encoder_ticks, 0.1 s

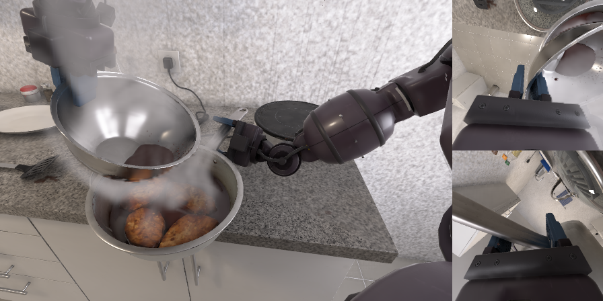R joints 69 92 -93 123 -71 -47 -80, 599 -326 1040, 89 45 7, -21 55 -81, 62. L joints 129 30 -91 82 -74 89 -155, 609 -80 1204, 22 19 -96, -75 -60 -29, 15. Torso joints 215. Camera 192 -53 1341, 65 -49 -58, -60 -80 0
2829,3099,990,3442,1236,1518,1134,62,3510,2385,1009,2986,1206,3062,285,15,215

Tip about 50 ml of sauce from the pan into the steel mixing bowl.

2827,3100,993,3446,1245,1517,1172,52,3487,2393,1027,2970,1236,3059,263,0,216
